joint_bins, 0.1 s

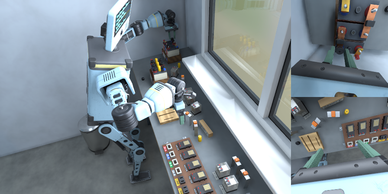R joints 29 104 -6 125 104 -85 32, 333 -436 204, 0 1 -100, 0 -100 -1, 110. L joints 108 44 -79 40 -98 96 78, 606 511 166, 0 0 -100, -99 13 0, 31. Torso joints 466. Base. Camera 96 -1275 1113, 7 76 -65, 96 -22 -15

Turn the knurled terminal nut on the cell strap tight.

128 128 128 128 128 128 128 255 128 128 129 128 127 128 151 0 128 128 128 128
